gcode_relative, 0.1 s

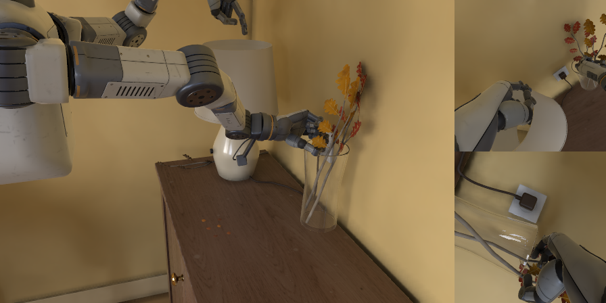R 656 -4 234, 70 -66 -28, 70 71 8, 17, tips 17 24 106, 17 70 107, 6 43 74, -10 40 66, -21 39 60. L 468 253 472, 0 0 -100, -100 0 0, 0, tips 33 -79 94, 29 -108 122, 6 -40 65, -10 -38 59, -22 -37 57. Camera 187 -750 599, 26 88 -41, 96 -29 0

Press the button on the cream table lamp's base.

T1 G91 G1 X-11.3 Y7.8 Z1.8 A0.0 B0.0 C0.0 S22.3
T1 M100 (thumb) -0.9 -4.6 -0.1
T1 M100 (index) -1.0 5.9 0.0
T2 G91 G1 X-10.3 Y-1.4 Z-9.6 A-0.5 B0.1 C-0.5 S0.0
